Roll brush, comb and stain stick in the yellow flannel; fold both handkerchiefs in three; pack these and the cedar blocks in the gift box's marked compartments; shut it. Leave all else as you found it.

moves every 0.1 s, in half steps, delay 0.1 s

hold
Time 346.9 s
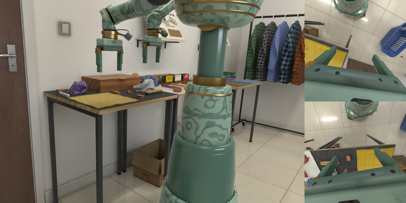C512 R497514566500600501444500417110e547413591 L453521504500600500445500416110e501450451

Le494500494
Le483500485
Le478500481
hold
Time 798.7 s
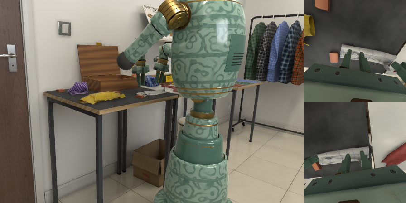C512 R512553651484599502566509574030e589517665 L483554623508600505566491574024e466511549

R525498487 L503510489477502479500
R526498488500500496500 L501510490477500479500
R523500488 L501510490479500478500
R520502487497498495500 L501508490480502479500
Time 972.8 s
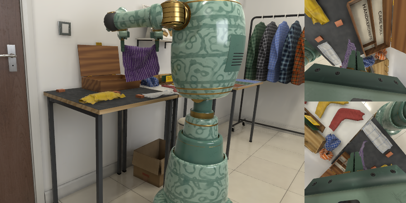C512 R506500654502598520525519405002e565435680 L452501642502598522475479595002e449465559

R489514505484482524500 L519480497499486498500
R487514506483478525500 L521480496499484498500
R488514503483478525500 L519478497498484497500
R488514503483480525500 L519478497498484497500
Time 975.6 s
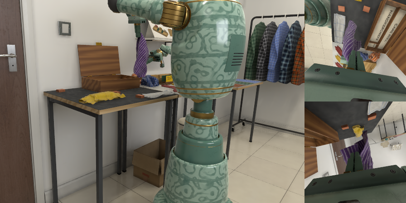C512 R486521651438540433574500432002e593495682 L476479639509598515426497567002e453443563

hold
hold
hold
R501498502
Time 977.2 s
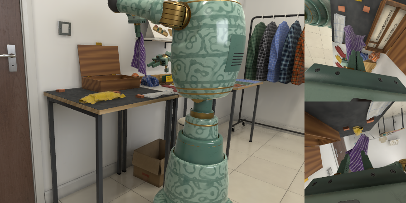C512 R496526662436530429574500433034e600499680 L476479639509598515426497567002e453442563

hold
hold
hold
hold
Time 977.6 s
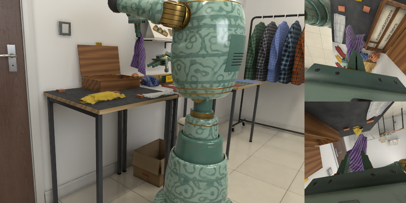C512 R496526662436530429574500433034e600499680 L476479639509598515426497567002e453442563

hold
hold
hold
hold
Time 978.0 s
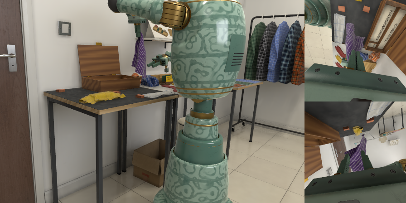C512 R496526662436530429574500433034e600499680 L476479639509598515426497567002e453442563

hold
hold
hold
hold
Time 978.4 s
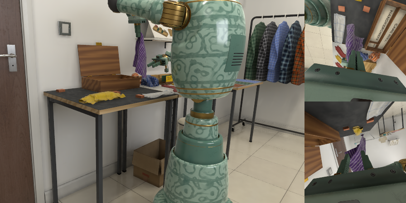C512 R496526662436531429574500433034e600499680 L476479639509598515426497567002e453442563

hold
hold
hold
hold
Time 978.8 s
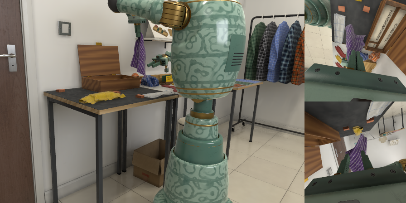C512 R496526662436531429574500433034e600499680 L476479639509598515426497567002e453442563

hold
hold
hold
hold
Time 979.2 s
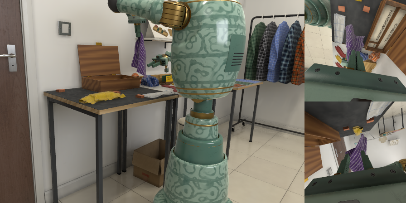C512 R496526662436531429574500433034e600499680 L476479639509598515426497567002e453442563

hold
hold
hold
hold
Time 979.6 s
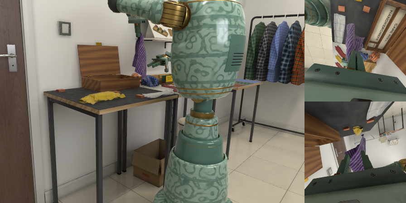C512 R496526662436531429574500433034e600499680 L476479639509598515426497567002e453442563

hold
hold
hold
hold
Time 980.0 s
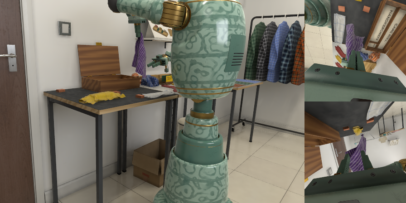C512 R496526662436531429574500433034e600499680 L476479639509598515426497567002e453442563

hold
hold
hold
hold
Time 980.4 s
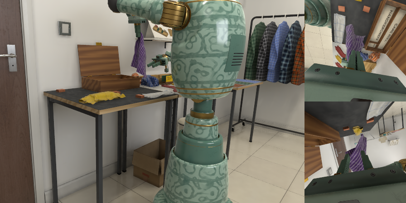C512 R496526662436531429574500433034e600499680 L476479639509598515426497567002e453442563

hold
R502498499 L502500499501504502500
L501500497501510502500
R504500500 L500500496501518502500
L500500496501524502500
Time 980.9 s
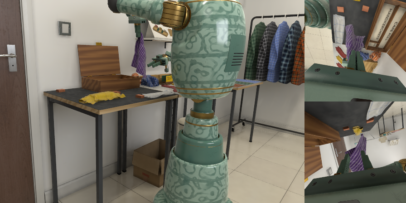C512 R497526662436531429574500433034e601499680 L476479639509598515430496571002e453443563

R503498498 L500500496501526502500
L502500496499526503500
R503498498498498501500e500508496 L502502496499526503500
R504498500e500512493 L501502497501526502500
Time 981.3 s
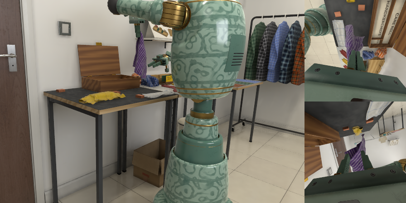C512 R497526661436530429575500433034e601499680 L476479638510599513445495584002e453445564

Re501510494 L500500496502526503500
R503498498 L501500494500526504500
L501500494499526503500
R504498500 L500500496501526502500
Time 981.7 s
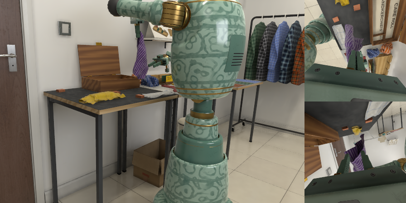C512 R498526661437530428575500434034e601501679 L476480638511599511463493593002e453447564

L500502496501524502500
R503498498 L500502496499524503500
R503498498498498501500 L500500496500526504500
R504498500 L501500494502526503500
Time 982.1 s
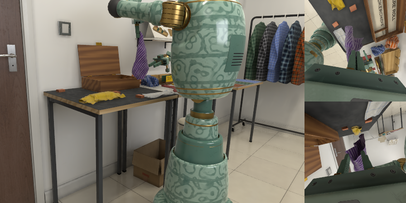C512 R499526661437530428575500434034e602501679 L475480637511599509482493598002e453448565

L501502494501526502500
R503498498 L500502496499526503500
R503498498 L500500496499526503500
R503498498 L502500496501526502500
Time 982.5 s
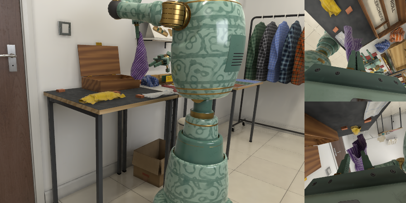C512 R499525661437529428575500434034e602501679 L475481636511599508503492600002e453450565

R503498498498498501500 L500500496501526502500
R503498498 L500502496500524504500
R503498498 L500502496500524504500
L501500494501526502500
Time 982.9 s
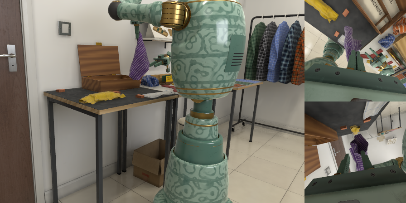C512 R500525661438528427576500435034e603501679 L475481635510599506522492597002e453451566

R503498498 L501500494501526502500
R503498498 L500500496499526503500
L501500497499522503500
R504500500499498503500 L501500497501518502500
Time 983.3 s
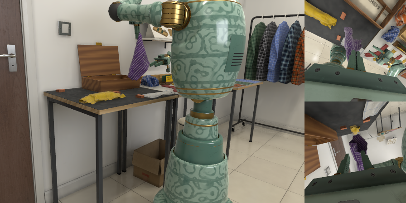C512 R500525661438528427576500435034e603501679 L475481634509599504541492591002e453452567

L501500497501514502500
R501498497500500500500 L499500498501510502500
L501500497500506500500
hold
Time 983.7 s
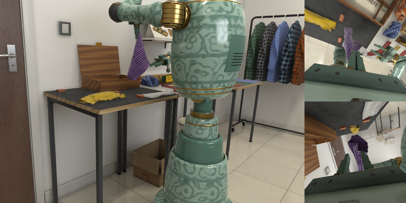C512 R501525661438527427576500436034e603501679 L475482634509600504550492587002e453453567

hold
L500498500
hold
hold
